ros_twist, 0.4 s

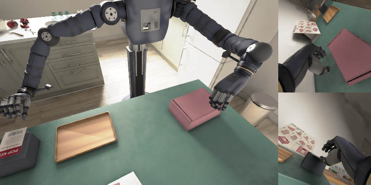R 382 -718 960, 94 3 -35, 35 0 94, 22, tips 15 28 125, 21 65 125, 4 66 125, -13 66 122, -27 68 109. L 661 73 1003, 21 -2 -98, -4 100 -3, 40, tips 15 -19 124, 21 -74 125, 4 -74 125, -13 -75 122, -28 -77 109. Base. Camera 877 -373 1419, -67 26 -70, 37 93 0

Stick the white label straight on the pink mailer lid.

right_twist: {linear: {x: 0.010, y: -0.034, z: -0.037}, angular: {x: -0.03, y: -0.01, z: -0.10}}
right_gripper: {position: 0.023}
right_thumb: {thumb_x: 0.000, thumb_y: 0.000, thumb_z: 0.000}
right_index: {index_x: 0.000, index_y: 0.000, index_z: 0.000}
right_middle: {middle_x: 0.000, middle_y: 0.000, middle_z: 0.000}
right_ring: {ring_x: 0.000, ring_y: 0.000, ring_z: 0.000}
right_little: {little_x: 0.000, little_y: 0.000, little_z: 0.000}
left_twist: {linear: {x: 0.000, y: 0.000, z: 0.000}, angular: {x: 0.00, y: 0.00, z: 0.00}}
left_gripper: {position: 0.040}
left_thumb: {thumb_x: 0.000, thumb_y: 0.000, thumb_z: 0.000}
left_index: {index_x: 0.000, index_y: 0.000, index_z: 0.000}
left_middle: {middle_x: 0.000, middle_y: 0.000, middle_z: 0.000}
left_ring: {ring_x: 0.000, ring_y: 0.000, ring_z: 0.000}
left_little: {little_x: 0.000, little_y: 0.000, little_z: 0.000}
cmd_vel: {linear: {x: 0.000, y: 0.000}, angular: {z: 0.000}}
